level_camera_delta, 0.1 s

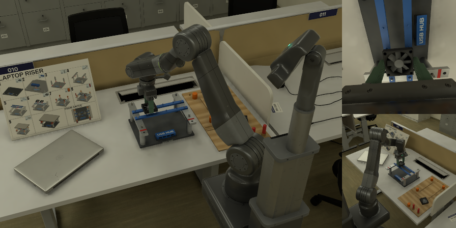R -119 1071 1460, 0 100 0, 32 0 -95, 59. Base. Camera 1213, -1 61 79, 100 2 0

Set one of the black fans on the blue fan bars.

R501500501500500500490 B500500500
